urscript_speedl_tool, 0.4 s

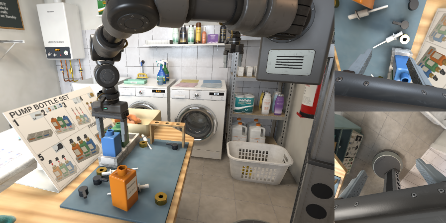R 393 121 1225, 1 100 0, 86 -1 51, 110. L -190 292 619, -1 100 1, -95 -1 31, 78. Base. Camera 453, 0 32 95, 100 1 0

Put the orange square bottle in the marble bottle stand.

speedl(in_tool([0.000, 0.000, 0.000, 0.00, 0.00, 0.00]), a=5) # right
rq_move(0) # right
speedl(in_tool([0.162, -0.146, 0.010, 0.01, -0.01, 0.19]), a=5) # left
rq_move(73) # left
set_base([0.000, 0.000, 0.000])
